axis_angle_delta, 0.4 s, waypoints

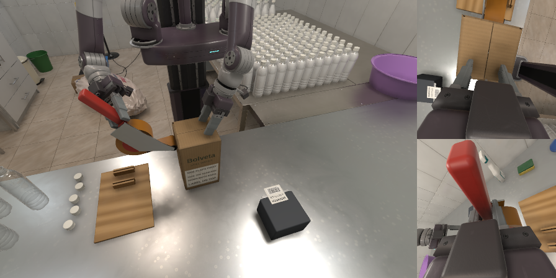R 476 -305 339, 90 25 -37, 0 -82 -57, 27. L 468 -58 253, 1 -43 -90, -100 0 -1, 60. Base. Camera 952 -189 690, -68 19 -71, 28 96 -1

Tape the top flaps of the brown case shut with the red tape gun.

right position: 0.0 0.3 3.3; rotation: 0.98 -0.18 -0.03 1.5; gripper: 0.0
left position: -0.1 0.0 -0.3; rotation: -0.02 0.95 0.30 0.2; gripper: 6.0
base: 0.0 0.0 0.0
